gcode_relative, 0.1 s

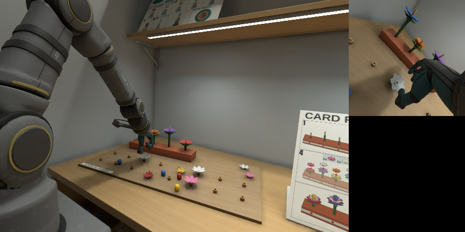R 507 125 50, 0 0 -100, 99 15 0, 29, tips 13 11 91, 13 68 92, 5 37 62. Base. Camera -11 -340 314, 83 54 -16, 55 -83 5

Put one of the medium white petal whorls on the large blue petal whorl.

G91 G1 X0.4 Y0.0 Z-6.6
